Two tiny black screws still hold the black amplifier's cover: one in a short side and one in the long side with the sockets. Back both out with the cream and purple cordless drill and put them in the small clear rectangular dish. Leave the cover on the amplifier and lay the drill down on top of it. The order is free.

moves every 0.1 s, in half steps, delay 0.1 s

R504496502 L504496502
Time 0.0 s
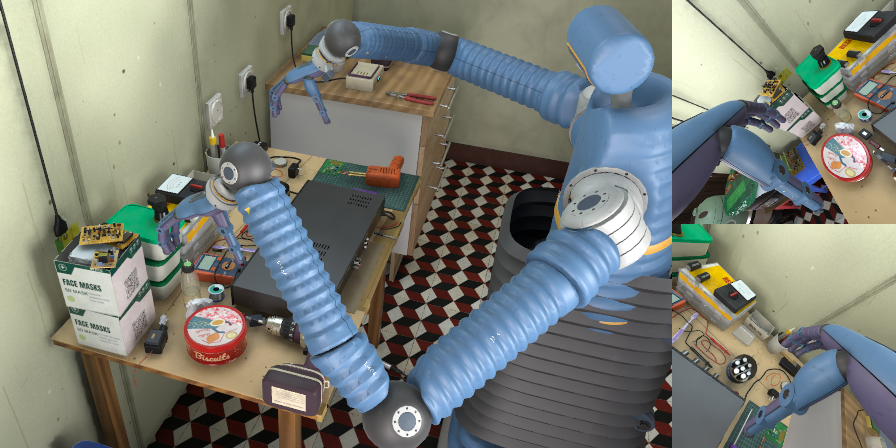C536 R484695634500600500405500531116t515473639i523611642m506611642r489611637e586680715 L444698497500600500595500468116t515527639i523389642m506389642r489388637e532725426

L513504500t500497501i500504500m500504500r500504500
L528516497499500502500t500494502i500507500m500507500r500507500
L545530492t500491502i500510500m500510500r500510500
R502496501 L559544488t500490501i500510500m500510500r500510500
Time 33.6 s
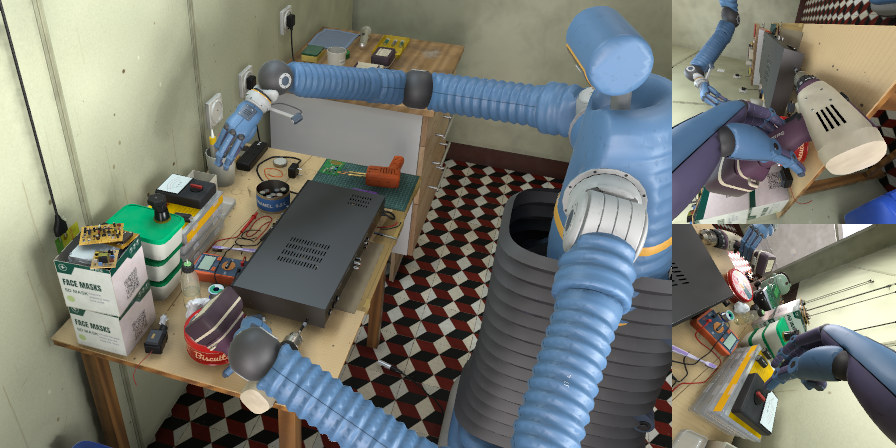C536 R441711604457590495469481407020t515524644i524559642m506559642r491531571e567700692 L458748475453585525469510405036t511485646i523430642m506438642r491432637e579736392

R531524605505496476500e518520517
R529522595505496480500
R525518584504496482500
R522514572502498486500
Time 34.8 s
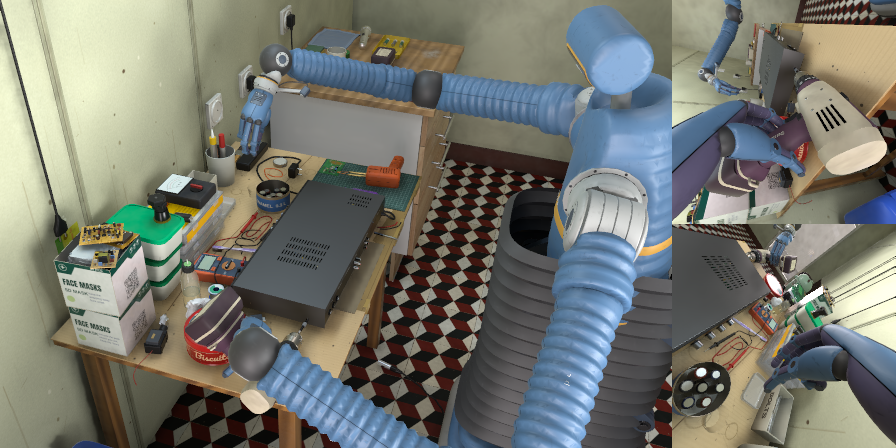C536 R452721637481598497470491405020t515524644i524559642m506559642r491532571e576705702 L458748474453585525470510405036t511485646i523430642m506438642r491432637e579736392

hold
R494508504
R477530507
R461554508499500497500
R448570511
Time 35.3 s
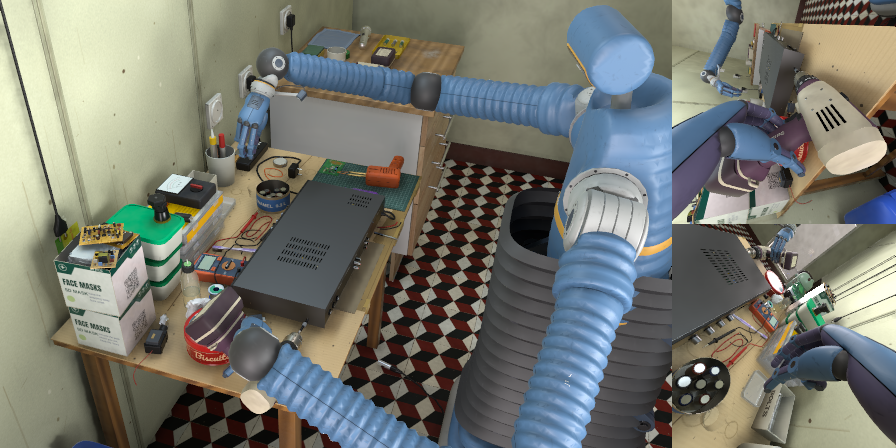C536 R449725638481598497470491405020t515524644i524559642m506559642r491532571e575706701 L458748474453585524470510405036t511485646i523430642m506438642r491432637e579736392

R441578512499500497500
R440582514e456516438
R448580511498500499500e462516438
R464578512e469520448
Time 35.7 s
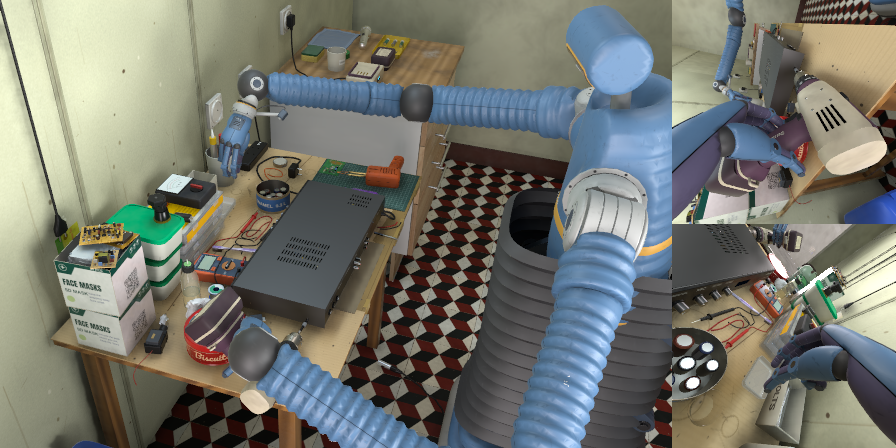C536 R437742640484599496470491405020t515524644i524559642m506559642r491531571e568710691 L457749475453585525470510405036t511485646i523430642m506438642r491432637e579736392

R477568507
R489554506
R495530502502500501500
R499512502
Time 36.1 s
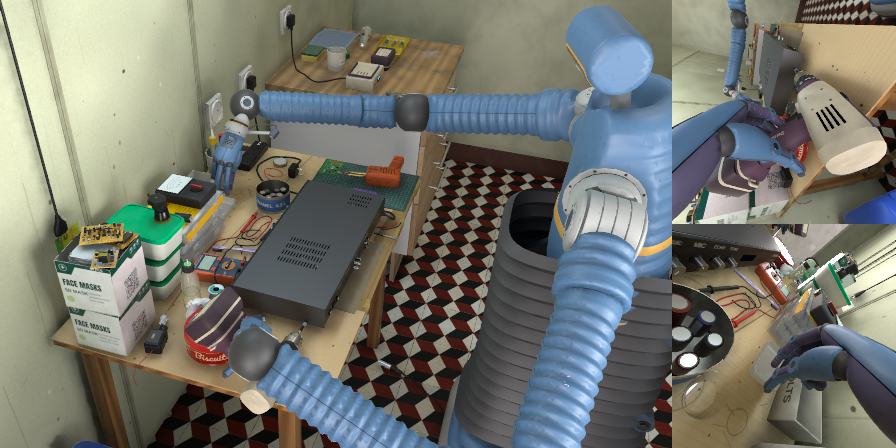C536 R432756642484599495470491405020t515524644i524559642m506559642r491532571e565714684 L458749474453585525470510405036t511485646i523430642m506438642r491432637e579736392

hold
hold
R504498502
R504508502502500501500
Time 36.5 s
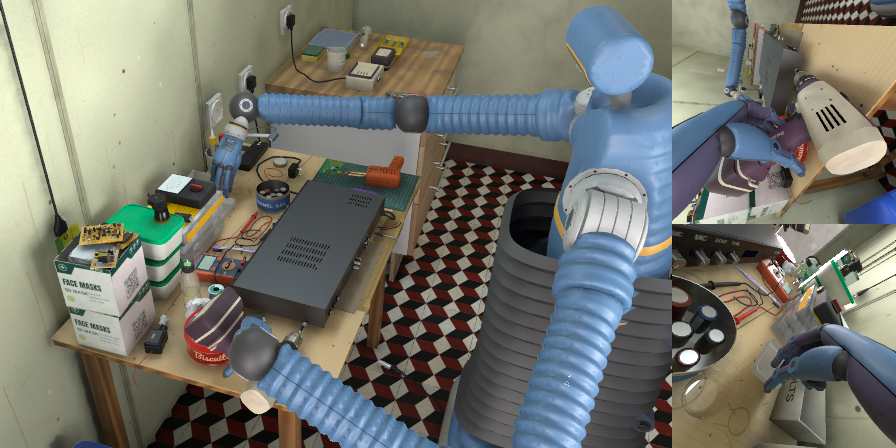C536 R431757642484599496470491405020t515524644i524559642m506559642r491532571e565715683 L458748474453585525470510405036t511485646i523430642m506438642r491432637e579736392

R504520502504500500500t500501500i500499500m500499500
R502526501t500505500i500495500m500495500
R502522501503500499500
R504512502503500499500t500504500i500495500m500495500
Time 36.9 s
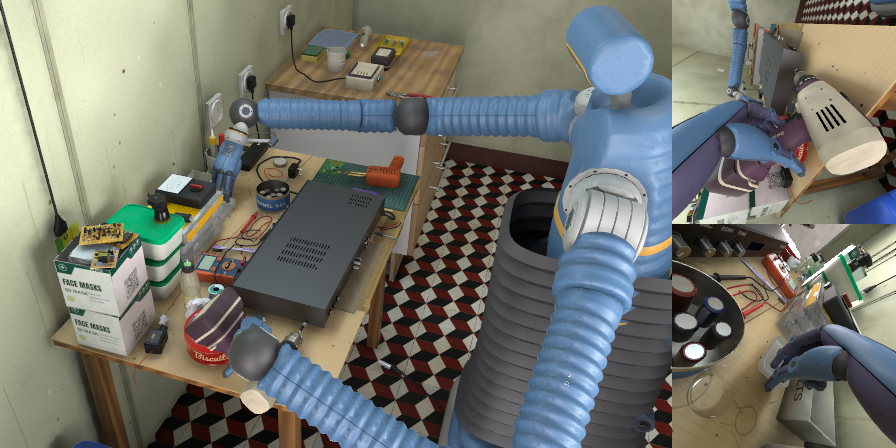C536 R431762642485599498470493405014t515527644i524556642m506556642r491531571e565716682 L458748474453585525470510405036t511485646i523430642m506438642r491432637e579736392

Rt500504499i500495500m500495500
Ri500496500m500495500
Rt500504499i500495500m500495500
Rt500499500i500495500m500498500
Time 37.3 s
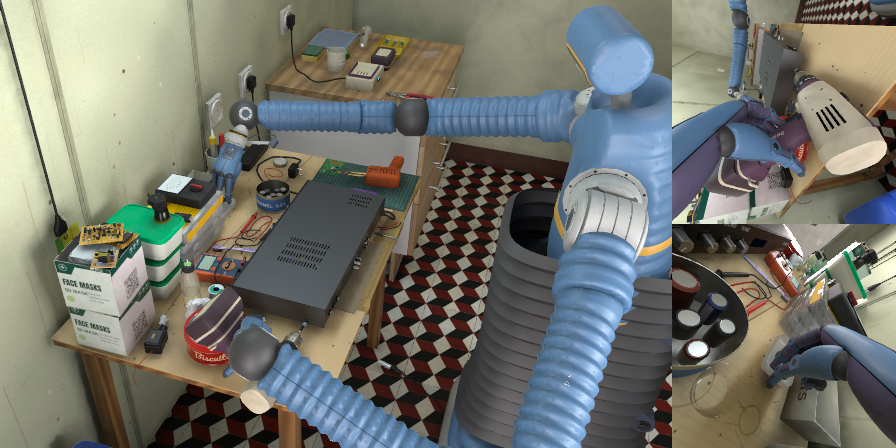C536 R432763642485599499470495405004t515531644i524550642m506550642r491532571e564717682 L458748474453585525470510405036t511485646i523430642m506438642r491432637e579736392

Rt500503500i500499500m500499499r500500499
Rt500508500i499499499m500498498r500500497
R502498501t501511499m500497498r500500496 Li498518494r499506498
Ri499498499r500500496
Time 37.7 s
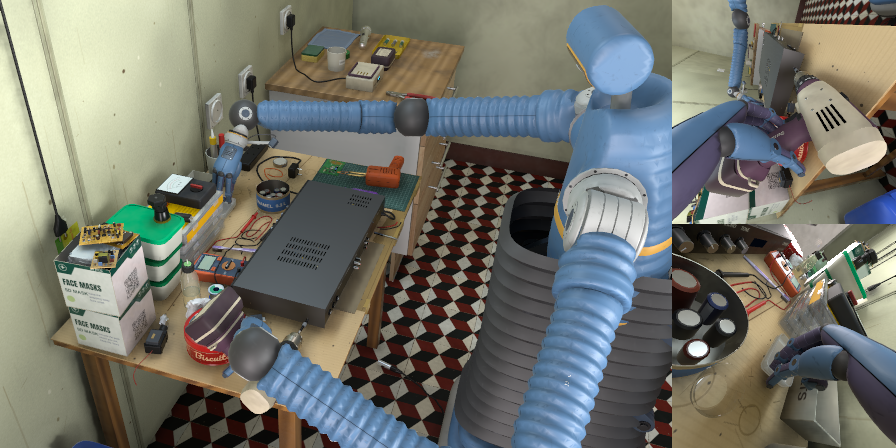C536 R432763642485599499470495405002t515532644i524549642m506550642r491532569e564717681 L458748475453585525470510405036t511485646i523430642m506438642r491432637e579736392

Rr500501496
Rr500501496
Rm500496498r500501497
Rr500501497
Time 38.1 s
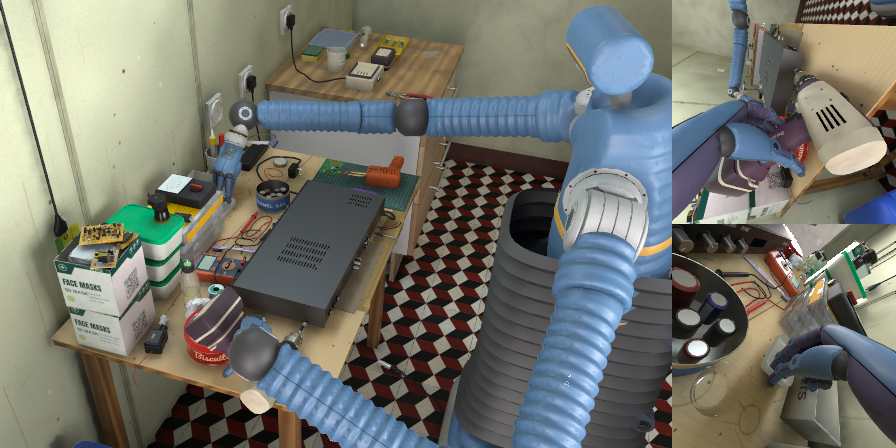C536 R432763642485599499470494405002t515533644i523550642m506550642r491533563e564717681 L458748474453585525470510405036t511485646i523430642m506438642r491432637e579736392

Rr500501497
hold
Rt501508500r500501497
hold
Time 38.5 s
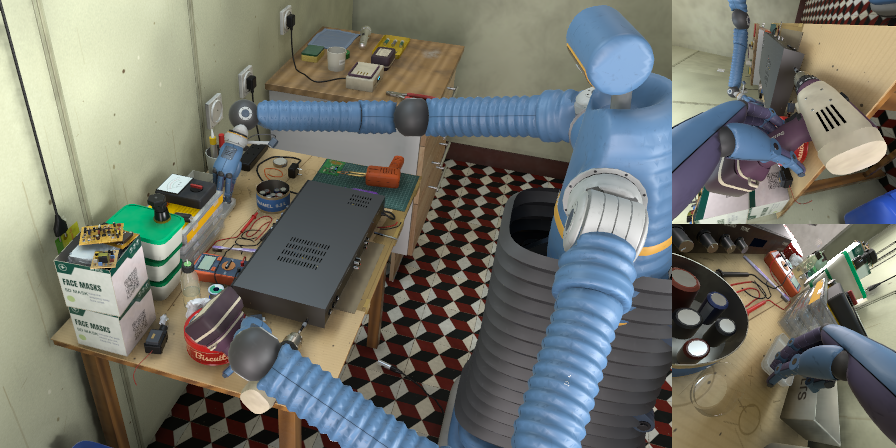C536 R432763642485599499470494405002t515533644i523550642m506550642r491534560e564717681 L458748474453585525470510405036t511485646i523430642m506438642r491432637e579736392

R504488500
R506472501r500502499
R511450501500502500500
R518432499e502474514
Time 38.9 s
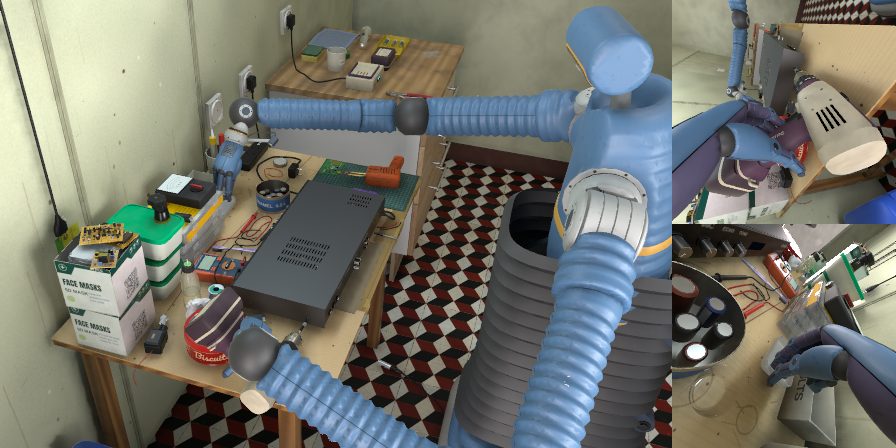C536 R432760642485599499470495405001t515534644i523550642m506550642r491536558e565716682 L458749475453585525470510405036t511485646i523430642m506438642r491432637e579736392

R536428493500504500500e515478534
R558430479500508500500i499496498
R576436469500512500500
R584438462500514500500
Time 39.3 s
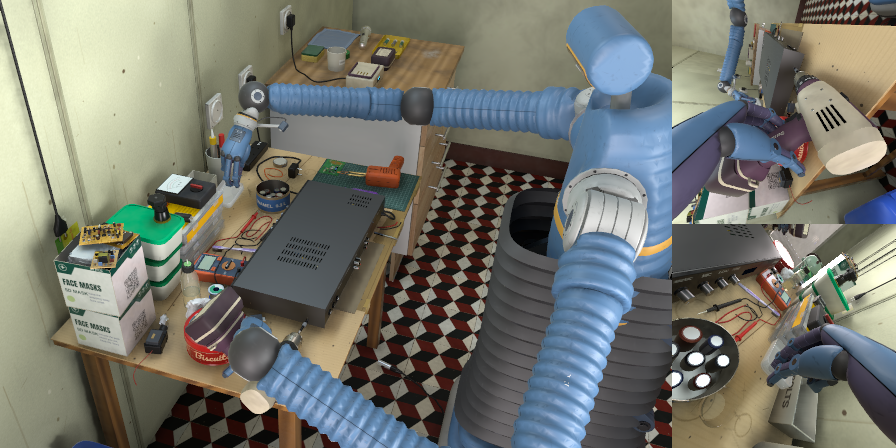C536 R441747639485599500466495406001t515534644i523550642m506550642r491536557e569713691 L458748474453585525469510405036t511485646i523430642m506438642r491432637e579736392

R585446454498516499500
R582456443498520499500e533498537
R574470431498524499500e525494527
R568480419498528499500
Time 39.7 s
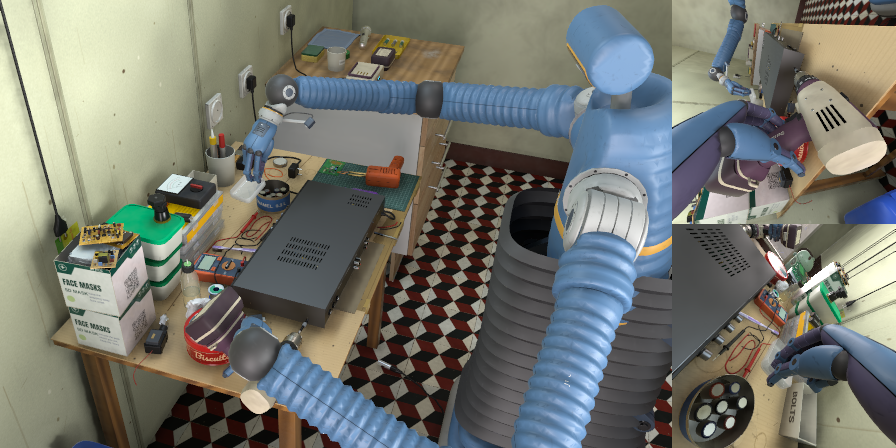C536 R457737628485599502454495411001t515534644i523550642m506550642r491536557e579712702 L458748474453585525470510405036t511485646i523430642m506438642r491431637e579736392

R564486410498532499500
R562490410500534500500 L504490500
R561488411500532500500
R561488411498532499500
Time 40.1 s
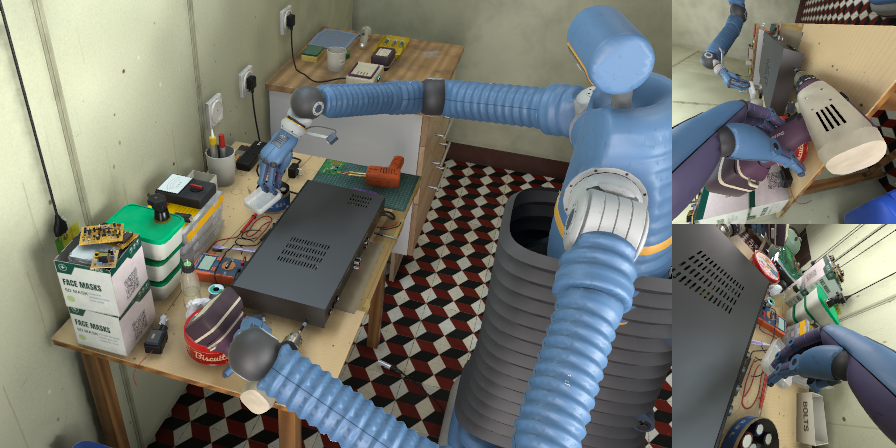C536 R469735610486599506435495424001t515534644i523550642m506550642r491536557e581711704 L458749474453585525470510405036t511485646i523430642m506438642r491431637e579736392

R562486410497532501500
R560488409500534500500
R556490407500534500500e458502452
R551492405500534500500
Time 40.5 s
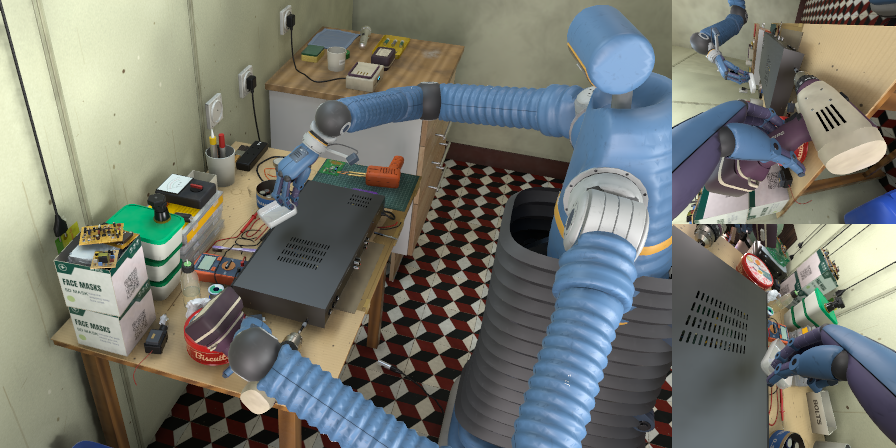C536 R481734591488599509419495442001t515534644i523550642m506550642r491536557e577712700 L458749474453585525470510405036t511485646i523430642m506438642r491431637e579736392

R545496402500534500500
R542498400500536500500
R542498400500536500500
R542498400500536500500e442504401
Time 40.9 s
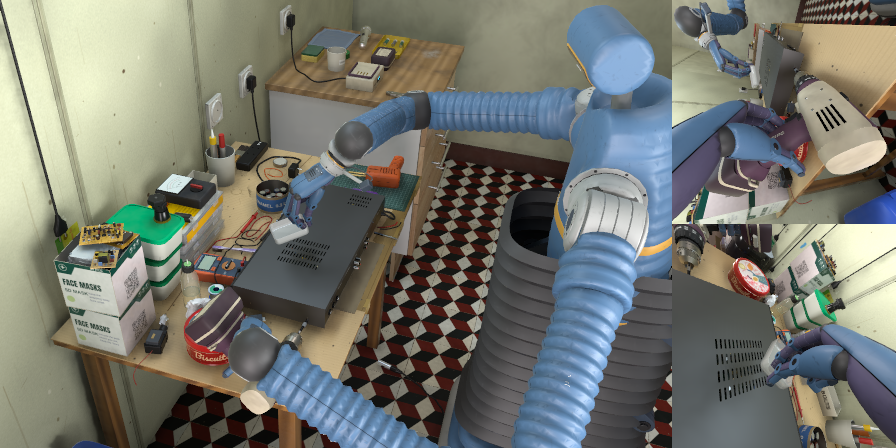C536 R490734570490599511407495464001t515534644i523550642m506550642r491536557e566713686 L458749474453585525470510405036t511485646i523430642m506438642r491431637e579736392

R542498400500534500500
R542496400500534500500
R542498400500534500500e449480386
R542496400500536500500e446434393
